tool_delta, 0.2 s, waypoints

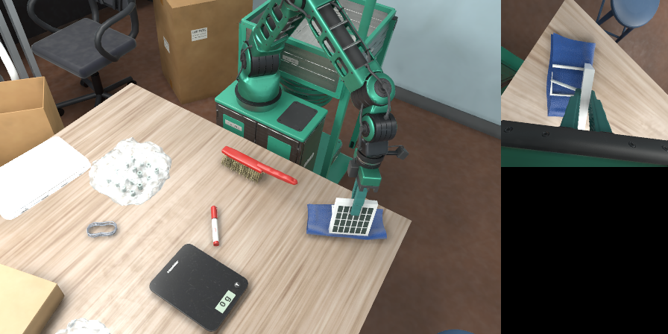R 343 936 701, -1 99 -17, -6 -17 -98, 16. Camera 1046, 4 74 67, 100 -5 0

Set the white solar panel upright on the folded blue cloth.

R500500501499500500540
